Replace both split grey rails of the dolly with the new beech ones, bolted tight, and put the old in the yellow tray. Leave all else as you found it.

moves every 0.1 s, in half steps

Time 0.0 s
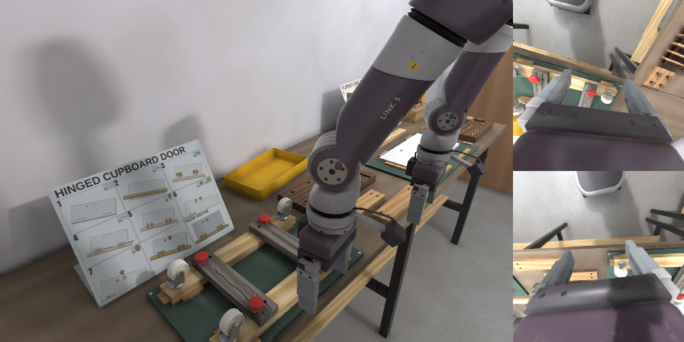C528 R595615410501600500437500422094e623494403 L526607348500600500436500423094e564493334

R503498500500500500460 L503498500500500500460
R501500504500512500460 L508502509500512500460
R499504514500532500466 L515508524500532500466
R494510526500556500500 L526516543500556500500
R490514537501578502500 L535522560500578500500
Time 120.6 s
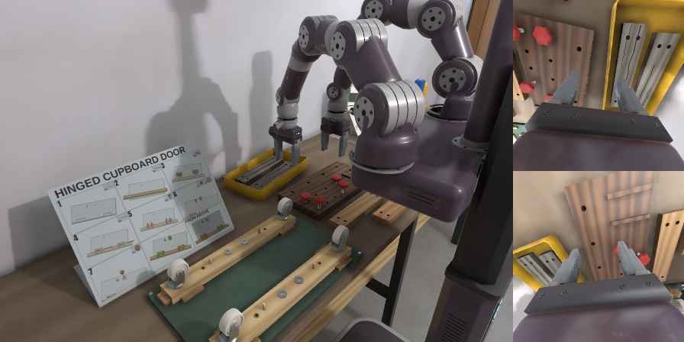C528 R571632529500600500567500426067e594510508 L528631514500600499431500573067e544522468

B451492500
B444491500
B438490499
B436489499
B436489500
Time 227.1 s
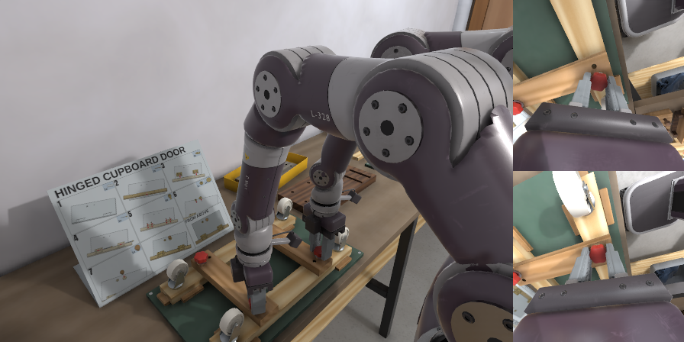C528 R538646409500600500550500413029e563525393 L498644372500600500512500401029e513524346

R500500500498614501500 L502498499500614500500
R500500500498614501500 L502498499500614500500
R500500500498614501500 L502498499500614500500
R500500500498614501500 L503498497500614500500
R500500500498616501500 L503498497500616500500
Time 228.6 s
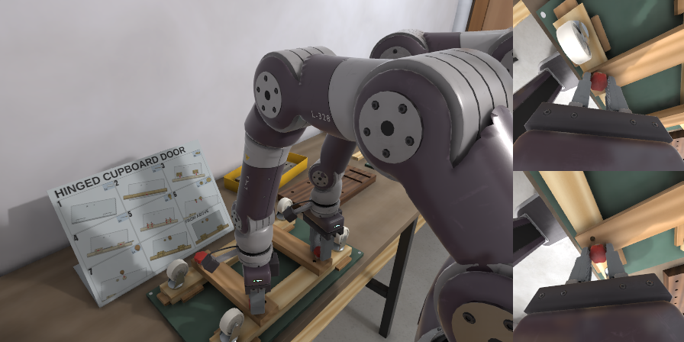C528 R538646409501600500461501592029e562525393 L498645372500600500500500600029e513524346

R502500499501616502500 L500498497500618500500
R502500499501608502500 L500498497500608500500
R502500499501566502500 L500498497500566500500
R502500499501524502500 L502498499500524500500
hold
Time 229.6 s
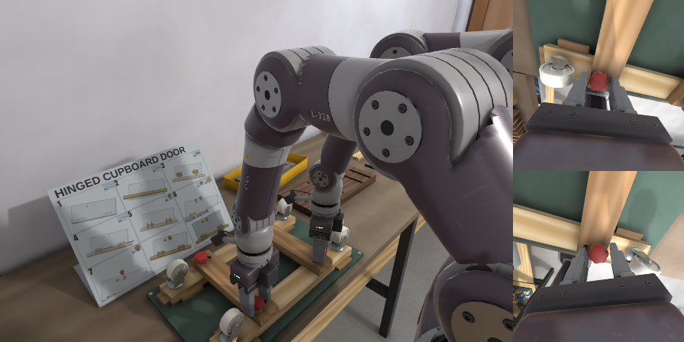C528 R538646409500600500534500594041e562525393 L498645372500600500568500573041e513524346

R502496499500490500500 L499498498500490500500
R502498499500450500500 L500498497500450500500
R500498500501408502500 L502500499500408500500
R502498499503388500500 L502500499500388500500
R502498499502386499500 L502498499500386500500
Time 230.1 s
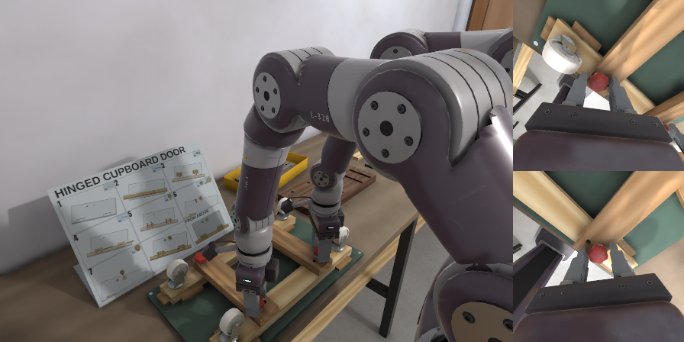C528 R538646409500600501477499597041e562525392 L498645372500600500517500599041e513524346

R502498499500384500500 L502498499498384501500
R502498499500386500500 L502498499498384501500
R502498499500384500500 L502498499500384500500
R502498499500384500500 L502498499500386500500
R502498499502382499500 L502498499500384500500
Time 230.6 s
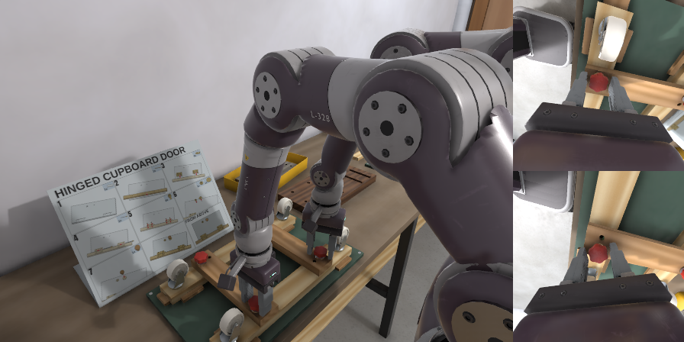C528 R538646409500600500403500525041e562525393 L498645372500600500421500561041e513524346

R502500499502384499500 L502498499500384500500
R502500499500384500500 L502498499500384500500
R502498499500386500500 L502498499500384500500
R502498499500384500500 L502498499500384500500
R502498499502382499500 L502498499500384500500
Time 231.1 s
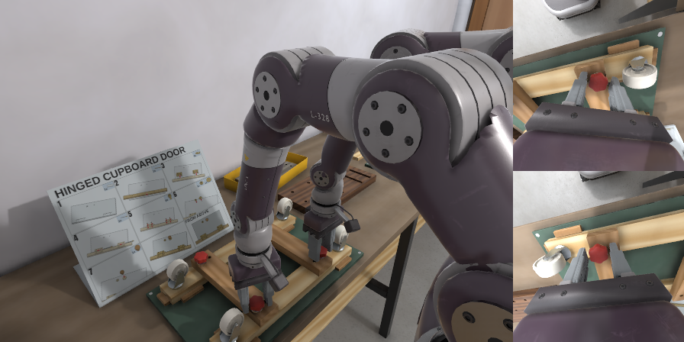C528 R538646409500600499434499425041e562525393 L498645372500600500410500457041e513524346

R502498499502384499500 L502498499500384500500
R502498499500384500500 L502500499500382500500
R502498499500386500500 L502500499500384500500
R502498499501384502500 L502498499500386500500
R502498499501384502500 L502498499500386500500
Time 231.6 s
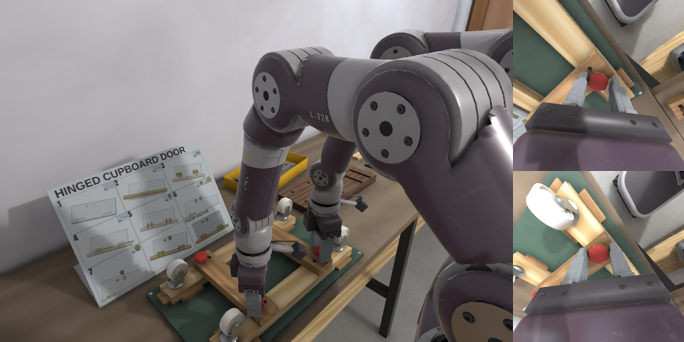C528 R538646409500600499535499406041e563525393 L498645372500600500496500400041e513524346

R502498499502384499500 L502498499500384500500
R500498500502386499500 L502498499500384500500
R502498499500384500500 L502498499500384500500
R502498499501384502500 L502498499500384500500
R502498499501394502500 L502498499498394501500
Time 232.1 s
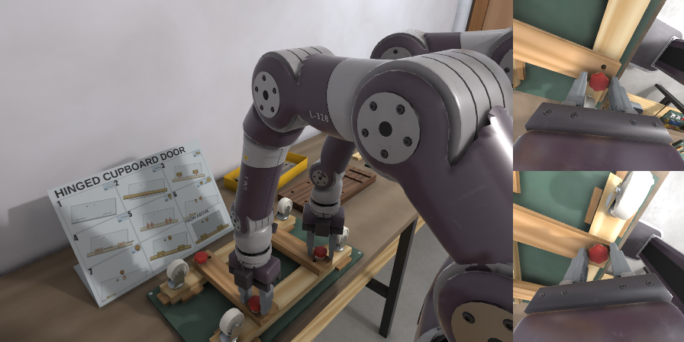C528 R538646409500600499599500488041e563525393 L498645372501600500587500450041e513524346

R502498499502432499500 L502498499498432501500
R502498499502476499460 L502498499501476502460
hold
hold
hold
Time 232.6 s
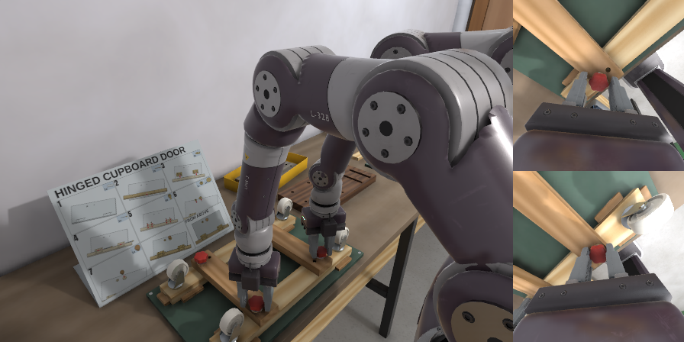C528 R538646409501600500598499518029e562525392 L498645372500600500598500478033e513524346

hold
hold
R502498499500508500500 L502500499500508500500
R502498499498548501500 L502500499500548500500
R502500499498590501500 L502500499500592500500
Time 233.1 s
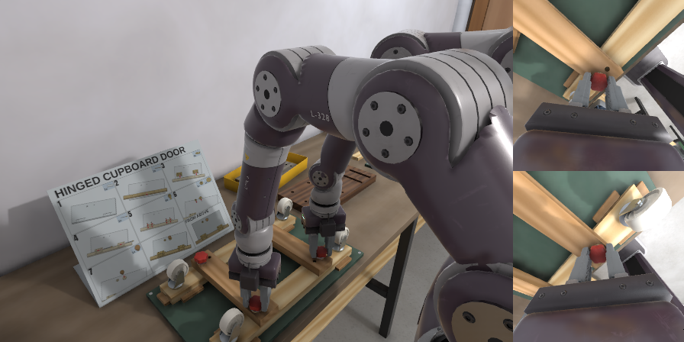C528 R538646409501600500600499503029e562525393 L498645372500600500593500463029e513524346

R502500499498612501500 L502500499500612500500
R502500499498616501500 L502500499500616500500
R500500497500616503500 L502500499500616500500
R500500497500618503500 L502500499500618500500
R499500498500616503500 L502500499500616500500
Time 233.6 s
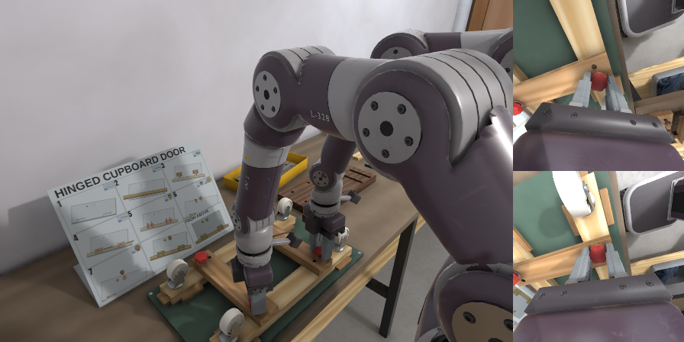C528 R538646409501600500550499413029e562525393 L498645372500600501511501401029e513524346

R499500498500614503500 L502500499500614500500
R500500500500616503500 L502500499500616500500
R500500500500616503500 L502500499500618500500
R500500500500616503500 L502500499500616500500
R500500500500616503500 L502500499500614500500
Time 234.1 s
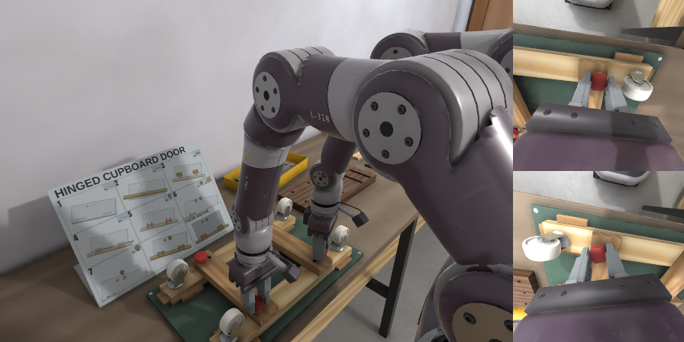C528 R538646409500600500447500416029e562525393 L498645372500600500417500444029e513524346

R500500500501616502500 L502500499500616500500
R500500500501614502500 L502500499500616500500
R500500500501614502500 L502500499500614500500
R501500502501618502500 L502500499500618500500
R501500502501618502500 L502500499500618500500
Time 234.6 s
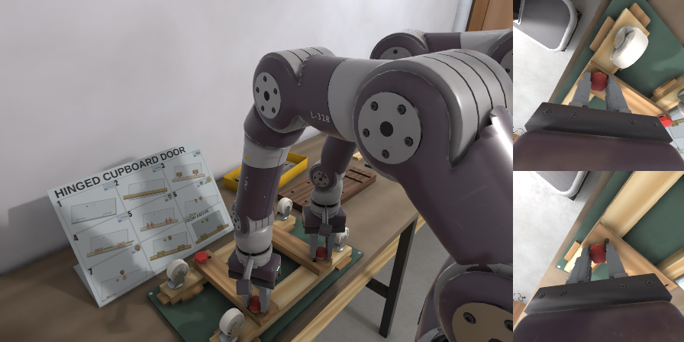C528 R538646409500600500400500508029e562525393 L498645372500600500412500547029e513524346

R501500502501614502500 L502500499500614500500
R501500502501598502500 L502500499500600500500
R501500502501584502500 L502500499500586500500
R501500502501580502500 L502500499500578500500
R503500500501580502500 L502500499500578500500
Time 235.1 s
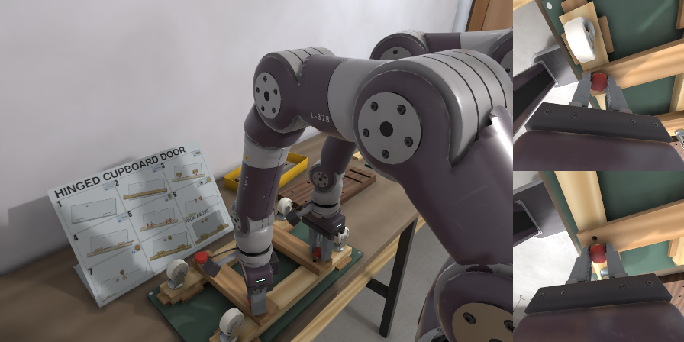C528 R538646409501600500444500583029e562525393 L498645372500600500482500598029e513524346

R503500500501578502500 L502500499500580500500
R503500500501574502500 L502500499500576500500
R502500499500550500500 L502500499500550500500
R502500499500522500500
hold
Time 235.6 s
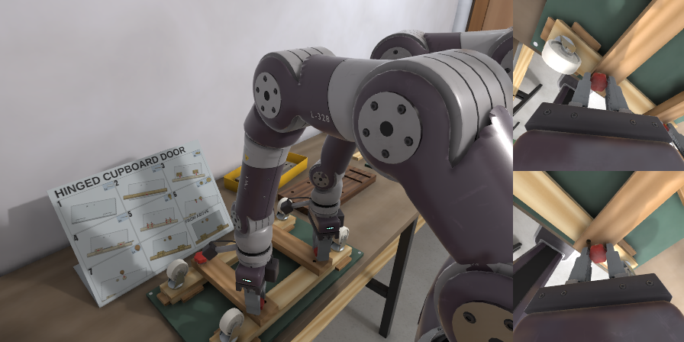C528 R538646409501600500487500599030e562525392 L498645372500600500529500596030e513524346

hold
R500500500500506500516 L502500499500508500516
hold
hold
L502498499
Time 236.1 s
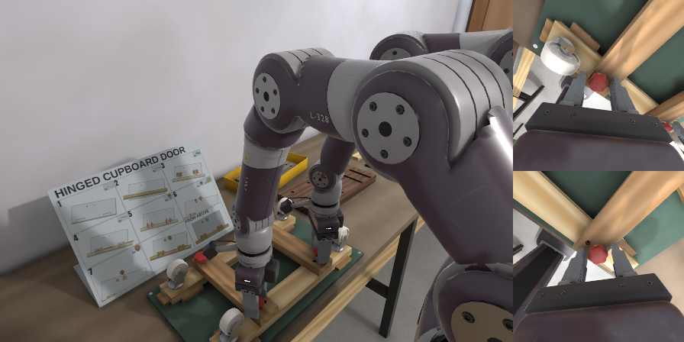C528 R538646409501600500490500599046e562525393 L498645372500600500532500595045e513525346

R503498497501502502500
hold
hold
R500498500
hold
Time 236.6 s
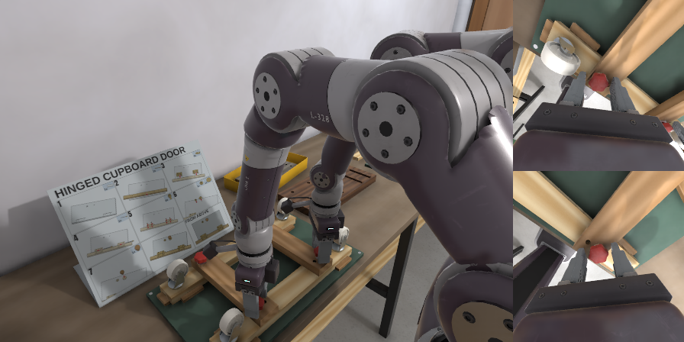C528 R538646409500600501491499600046e562525392 L498645372500600500532500595045e513525346

hold
R502474499 L502476499
R506450498 L500450494
R527430498 L502428475
R551422499 L501420452
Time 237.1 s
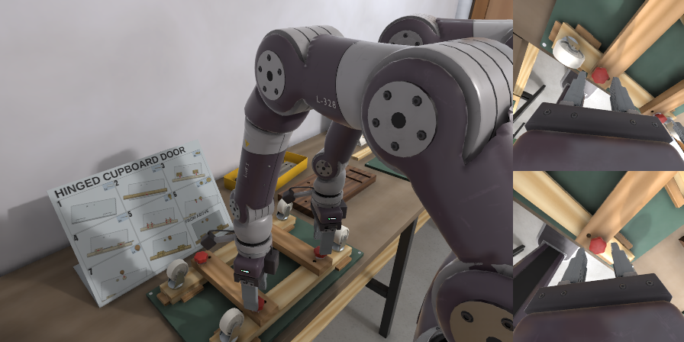C528 R540637409500600501491499600046e566517391 L498636370500600500532500595045e515516343

R575424499 L499424428
R594438499e572440492 L498436410e509440430
R599446500 L498446405
R595448498 L498448408
R574460498 L499458428
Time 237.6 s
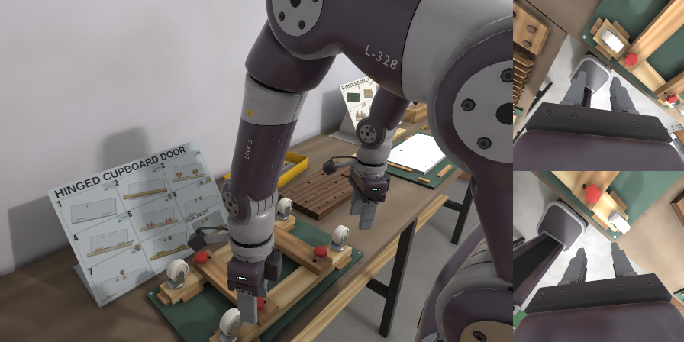C528 R563620410499600501490499600046e585499388 L497619347500600501532499595045e517499324

R552474500 L500472450
R527488501 L499488474
R510496499
hold
L502498499
